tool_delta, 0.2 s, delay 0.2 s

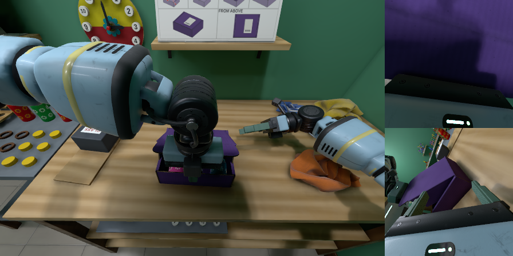R 188 370 383, -97 25 -2, 18 73 66, 105. L 2 335 185, 0 100 0, 100 0 -6, 0. Base. Head 0 43. Camera 1250, 0 68 73, 100 0 0

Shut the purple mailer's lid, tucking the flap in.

R518496566515500499500 L503500508500499500504 B500500500 E499500
